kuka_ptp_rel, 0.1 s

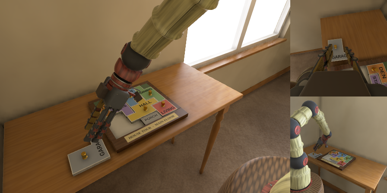R joints 4 -13 70 78 56 43 -109, 589 115 107, 28 54 -79, 89 -45 0, 45. Torso joints 140. Camera 216 297 526, 50 -62 -61, -79 -62 -2

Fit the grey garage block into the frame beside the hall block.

PTP_REL {A1 -1.58, A2 0.80, A3 0.82, A4 -0.81, A5 0.77, A6 -1.36, A7 -0.82}
